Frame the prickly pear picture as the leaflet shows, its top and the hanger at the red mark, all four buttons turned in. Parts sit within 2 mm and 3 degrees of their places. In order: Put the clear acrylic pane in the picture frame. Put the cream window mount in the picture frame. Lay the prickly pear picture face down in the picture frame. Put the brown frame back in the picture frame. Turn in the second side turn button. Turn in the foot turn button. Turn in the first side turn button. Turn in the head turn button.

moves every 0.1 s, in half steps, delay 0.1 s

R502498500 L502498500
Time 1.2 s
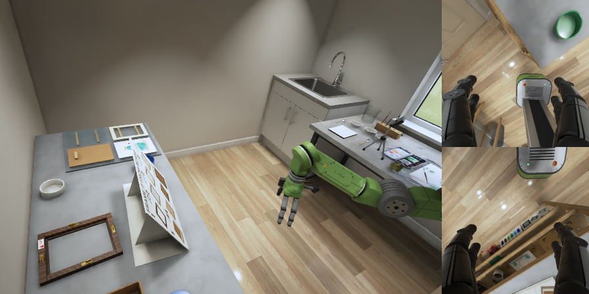C533 R588670414500600500483500402126t518426647i518574647m482574647r482426647e660622391 L570670288500600500518500598126t518574647i518426647m482426647r482574647e646622285

B502499499
B506496496
B512491491
B519486486
B526482482
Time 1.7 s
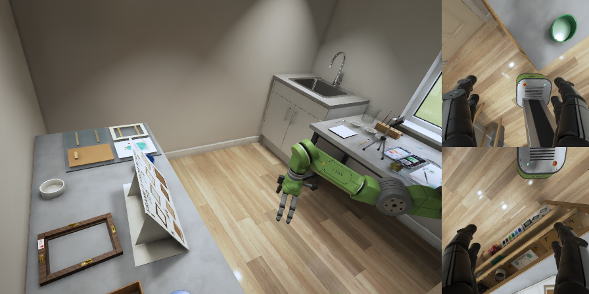C533 R587669418500600500481500402126t518426647i518574647m482574647r482426647e658622393 L567670292500600500519500598126t518574647i518426647m482426647r482574647e643622287

B532478478
B537474474
B541471471
B545468468
B549464465
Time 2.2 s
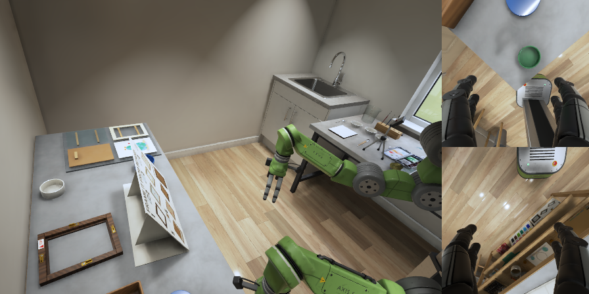C533 R579670445500600500472500404126t518426647i518574647m482574647r482426647e649622412 L548670321500600500528500596126t518574647i518426647m482426647r482574647e625622307

B552462462
B554460461
B556459459
B558457458
B558458458
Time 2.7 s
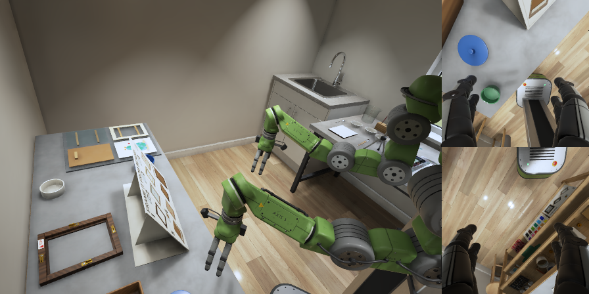C533 R574670487500600500459500409126t518426647i518574647m482574647r482426647e639622443 L526670369500600500541500591126t518574647i518426647m482426647r482574647e601622343

L504498499 B558458459
B556459460
B555460461
B552462463
B549465465
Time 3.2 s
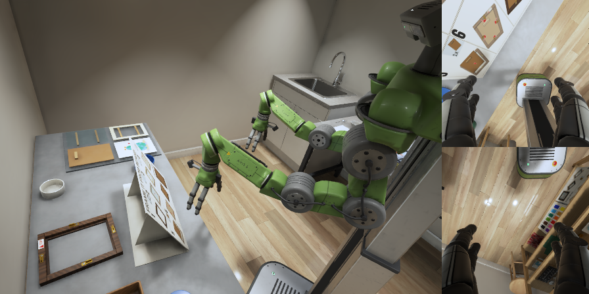C533 R574670531500600500446500416126t518426647i518574647m482574647r482426647e632622478 L509670421500600500554500584126t518574647i518426647m482426647r482574647e580622385

B545467467
B541471471
B536474475
B530479478
B525483482
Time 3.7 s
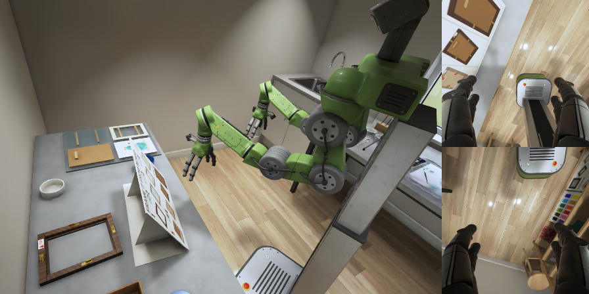C533 R579670564500600500437500422126t518426647i518574647m482574647r482426647e631622505 L502670461500600500563500578126t518574647i518426647m482426647r482574647e568622419

B519487487
B512491492
B506496496
B503499498
B506500499
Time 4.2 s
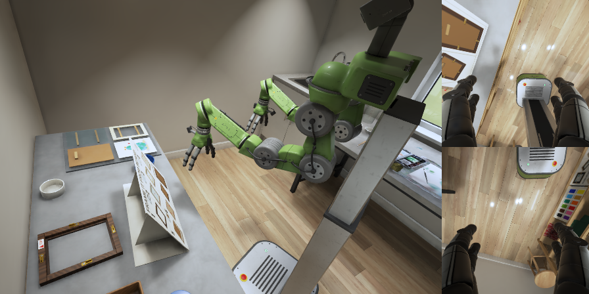C533 R581670574500600500435500424126t518426647i518574647m482574647r482426647e631622516 L501670475500600500565500576126t518574647i518426647m482426647r482574647e565622432

B511499500
B517499500
B522498499
B528497498
B533497498
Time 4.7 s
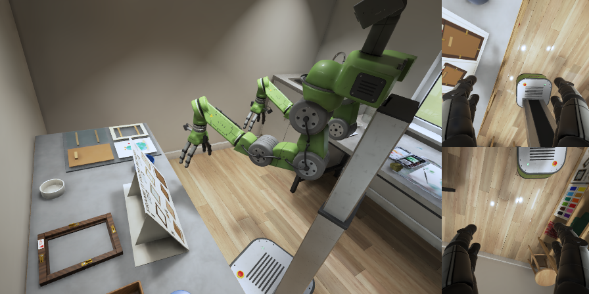C533 R576670579500600500434500424126t518426647i518574647m482574647r482426647e626622521 L496670480500600500566500575126t518574647i518426647m482426647r482574647e559622437

R502500499 B537497498
B540496498
B544496498
B548496498
B551495498
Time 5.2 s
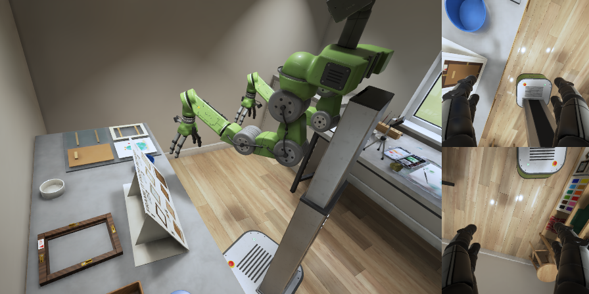C533 R563670594500600500434500425126t518426647i518574647m482574647r482426647e613622535 L482670496500600500566500575126t518574647i518426647m482426647r482574647e546622452

B554494497
B557495497
B558495497
B559495497
B560494497
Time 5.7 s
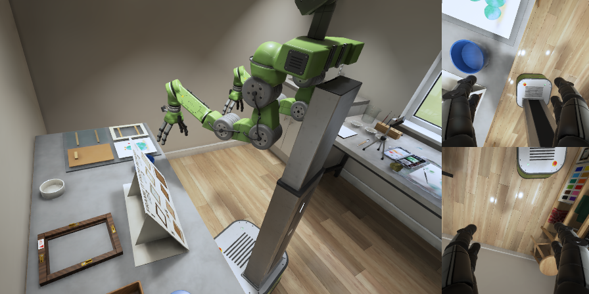C533 R544670617500600500433500426126t518426647i518574647m482574647r482426647e594622556 L462670519500600500567500574126t518574647i518426647m482426647r482574647e526622473

B561494497
B560494497
B560495497
B558495497
B557495497
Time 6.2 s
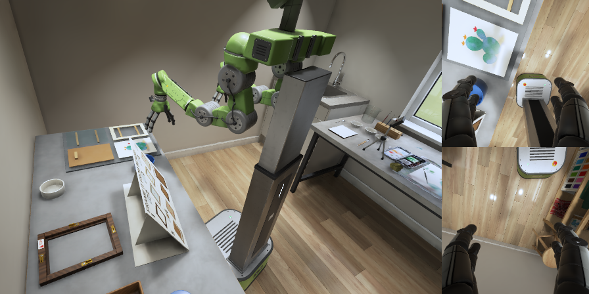C533 R524670640500600500432500426126t518426647i518574647m482574647r482426647e574622579 L441670544500600500568500573126t518574647i518426647m482426647r482574647e505622497

B555495497
B552495498
B549495498
B545496498
B542496498
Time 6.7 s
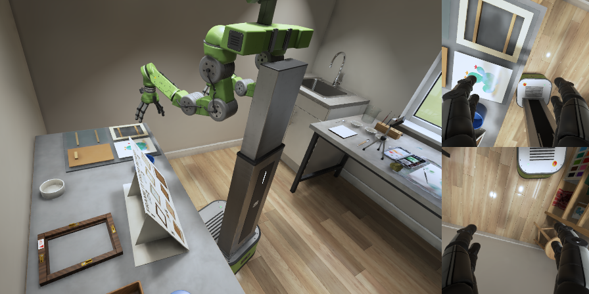C533 R507670661500600500432500427126t518426647i518574647m482574647r482426647e556622600 L423670565500600500568500573126t518574647i518426647m482426647r482574647e486622519

B538496498
B534497498
B529498498
B524498499
B518498499
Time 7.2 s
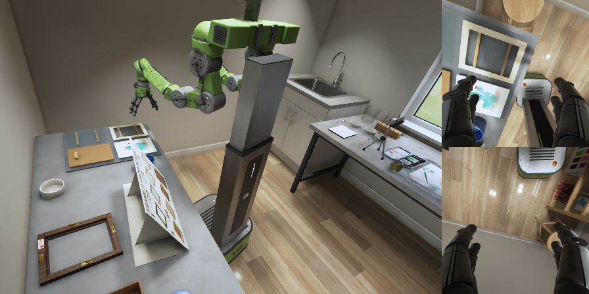C533 R496670675500600500431500427126t518426647i518574647m482574647r482426647e544622614 L411670580500600500569500572126t518574647i518426647m482426647r482574647e474622534

B513499499
B508499500
hold
hold
hold
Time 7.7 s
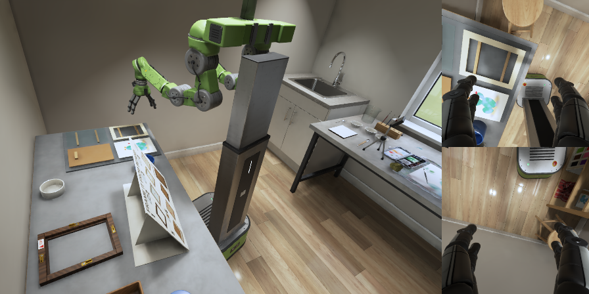C533 R493670679500600500431500427126t518426647i518574647m482574647r482426647e540622619 L408670583500600500569500572126t518574647i518426647m482426647r482574647e470622538

Lt500501500i500499500m500499500r500501500
Lt500506497i500494497m500494497r500506497
Lt500515490i500484491m500484491r500516491
Lt500522484i500477485m500477485r500523485
Lt500521484i500478485m500478485r500522485
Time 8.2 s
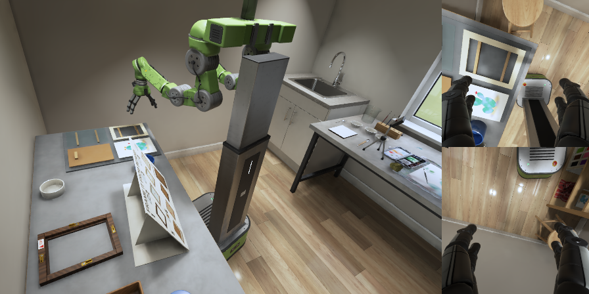C533 R493670679500600500431500427126t518426647i518574647m482574647r482426647e540622619 L408670583500600500569500572126t518585640i518416642m482416642r482584642e469622539

Lt500512489
hold
Lt500501499
hold
L498500497500504500500t500495505i500504503m500504503r500496503
L484502489500518500500t500488510i500510506m500510506r500490506
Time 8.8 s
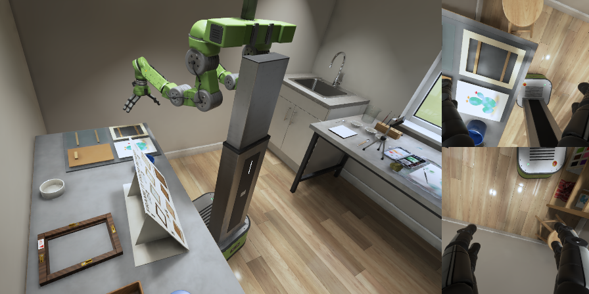C533 R493670679500600500431500427126t518426647i518574647m482574647r482426647e540622619 L408670583500600500569500572126t518601627i518398629m482398629r482602629e469622539

L468504477500534500500i500513508m500513508r500487508
L453508468500550500500t500497501i500507504m500507504r500493504
L443510462500562500500t500499500i500499499m500499499r500501499
L435510457500570500500t500498501i500502501m500502501r500498501
L431512455501574502500t500493504i500513507m500513507r500487507
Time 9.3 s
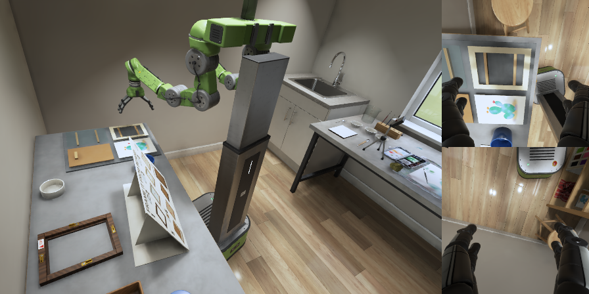C533 R493670679500600500431500427126t518426647i518574647m482574647r482426647e540622619 L399672578501600500589500545126t518591635i518409636m482409636r482591636e464624539

L430514453501576502500t500502499i500502501m500502501r500498501
L430516453501576502500t500501499i500502501m500502501r500498501
L429520454499576503500t500493504i500512505m500512505r500488505
L429526454499576503500t500499501i500498499m500498499r500502499
L431530455501578502500t500499501i500504502m500504502r500496502
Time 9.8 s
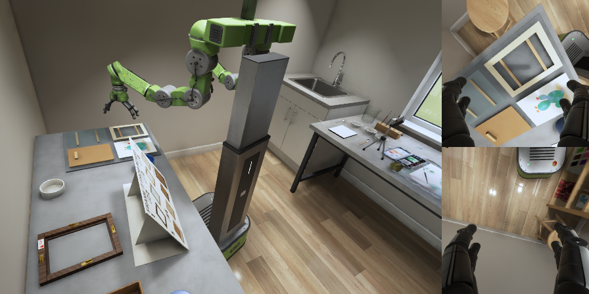C533 R493670679500600500431500427126t518426647i518574647m482574647r482426647e540622619 L380676566501600500598499479126t518587637i518416639m482416639r482584639e450626538

L432530456501574502500t500504498i500492496m500492496r500508496
L440528461500566504500
L450522467500556504500
L463518473499544503500
L470512481499534503500
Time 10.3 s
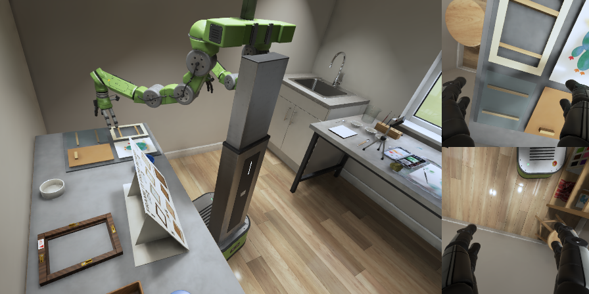C533 R493670678500600500431500427126t518426647i518574647m482574647r482426647e540622619 L363684555501600500567499426126t518588637i518413638m482413638r482587638e437626536

Re498498504 L479510484499526503500e479502496
L484506489501520502500
hold
hold
hold
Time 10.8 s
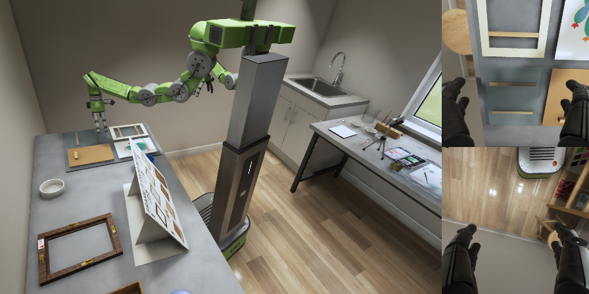C533 R493670678500600500431500427126t518426647i518574647m482574647r482426647e540622619 L357687552501600500549500413126t518588637i518412637m482412637r482588637e432625535

hold
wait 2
L502498499
L503498498
L504496500
hold
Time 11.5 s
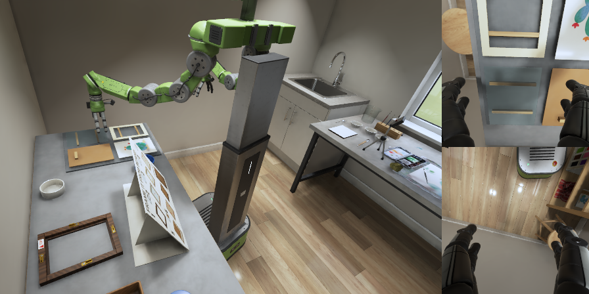C533 R493670678500600500431500427126t518426647i518574647m482574647r482426647e540622619 L357687552500600500549500413126t518588637i518412637m482412637r482588637e433625535

hold
hold
L511512503
L520528507
L525542511
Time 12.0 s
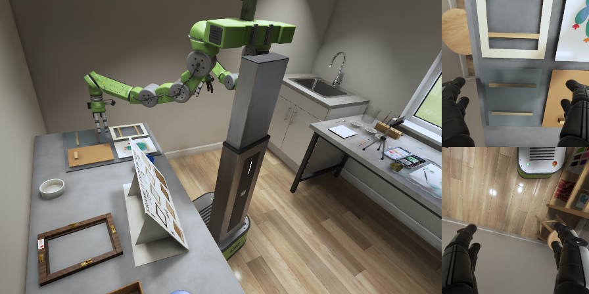C533 R493670678500600500431500427126t518426647i518574647m482574647r482426647e540622619 L358688552500600500549500413126t518588637i518412637m482412637r482588637e433626535

L525546511
L517542506
L511538503
L503528501
L502522499
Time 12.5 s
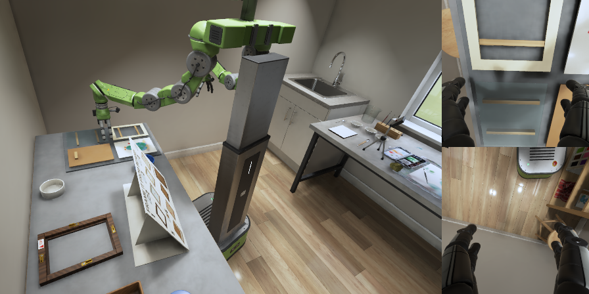C533 R493670679500600500431500427126t518426647i518574647m482574647r482426647e540622619 L362699554500600500549500413126t518588637i518412637m482412637r482588637e437631536

L502510499
hold
hold
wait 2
Lt500496503i500504503m500504503r500496503
Lt500490507i500510507m500510507r500490507
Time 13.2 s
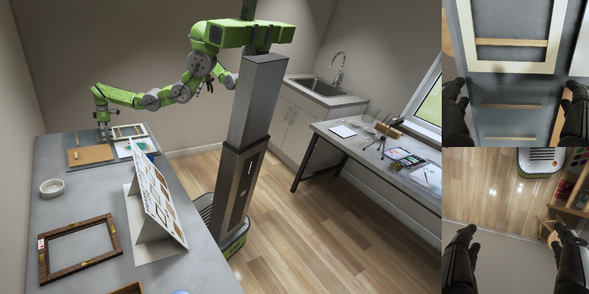C533 R493670678500600500431500427126t518426647i518574647m482574647r482426647e540622619 L362702554500600500549500413126t518588637i518412637m482412637r482588637e437631536

Lt500490507i500511507m500511507r500489507
Lt500499501i500503502m500503502r500497502
Lt500491504i500516506m500516506r500484506
Lt500499501i500503502m500503502r500497502
Lt500498501
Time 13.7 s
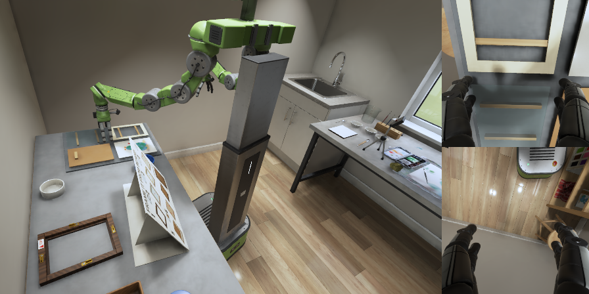C533 R493670678500600500431500427126t518426647i518574647m482574647r482426647e540622619 L362702554500600500549500413126t518579644i518423644m482423644r482577644e437631536

Lt500501500
Lt500499501
hold
hold
L496496498t500502499i500498499m500498499r500502499
L489496497t500507495i500492495m500492495r500508495
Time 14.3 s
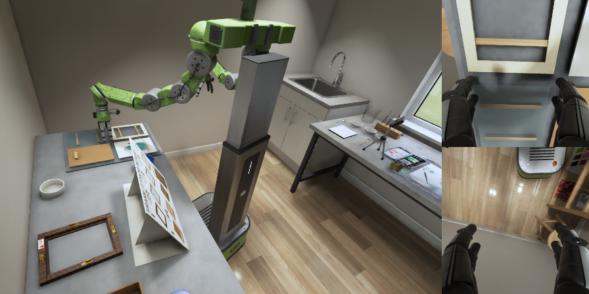C533 R493670678500600500431500427126t518426647i518574647m482574647r482426647e540622619 L362702554500600500549500413126t518576646i518424646m482424646r482576646e437631536

L484496496t500513492i500488492m500488492r500512492
L481496495t500510493
L476500495
L476506495498502501500i500497498m500497498r500503498
L486514496
